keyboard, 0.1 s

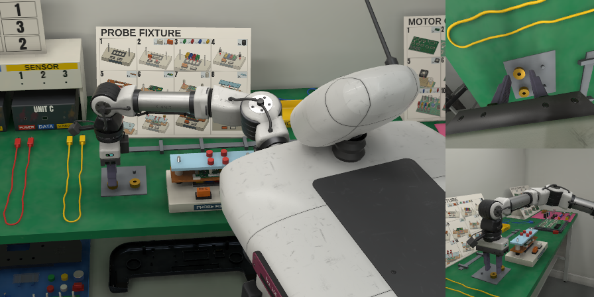R -239 1162 1445, 0 100 0, -12 0 99, 38. Camera 1205, 2 60 80, 100 -3 0

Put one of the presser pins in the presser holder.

> d1 r16
